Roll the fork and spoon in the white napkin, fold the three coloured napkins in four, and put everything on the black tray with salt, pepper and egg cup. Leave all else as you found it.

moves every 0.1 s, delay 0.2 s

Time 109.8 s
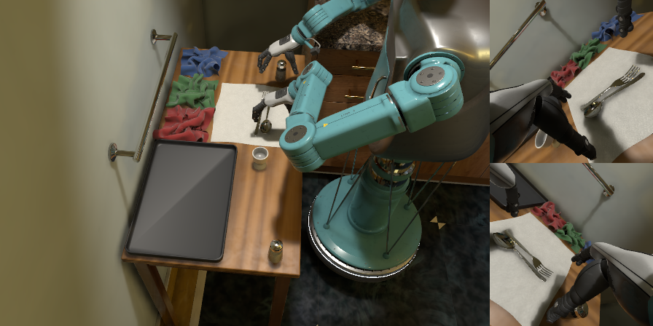C553 R529747531500600500400500510096t515488623i521605625m504606625e601711584 L524753482500600500599500490096t515512623i521394624m504394625e535697408

hold
hold
hold
hold
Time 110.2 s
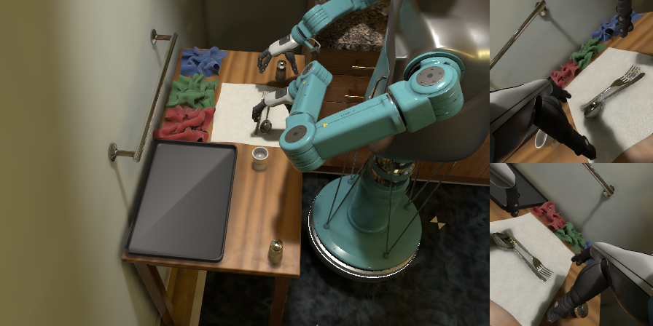C553 R529747531500600500400500510096t515488623i521605625m504606625e601711584 L524753482500600500599500490096t515512623i521394624m504394625e535697408

hold
hold
hold
hold
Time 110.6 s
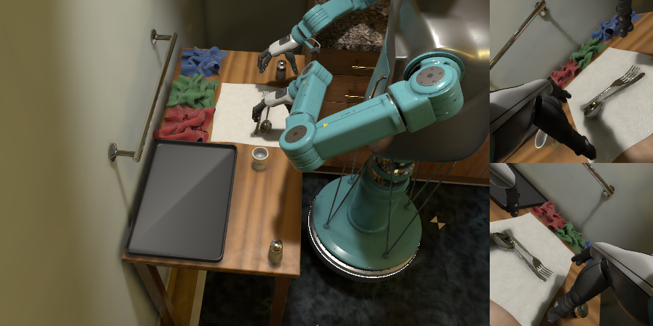C553 R529747531500600500400500510096t515488623i521605625m504606625e601711584 L524753482500600500599500490096t515512623i521394624m504394625e535697408

hold
hold
hold
hold
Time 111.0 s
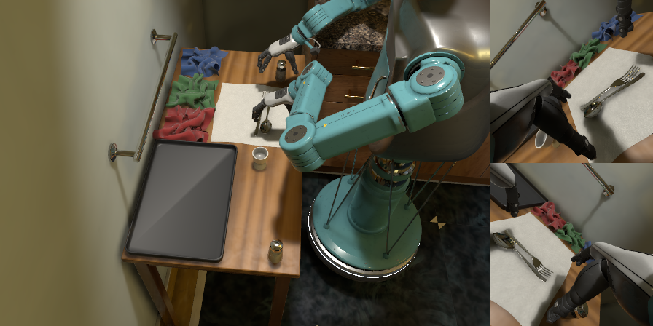C553 R529747531500600500400500510096t515488623i521605625m504606625e601711584 L524753482500600500599500490096t515512623i521394624m504394625e535697408

hold
hold
hold
hold
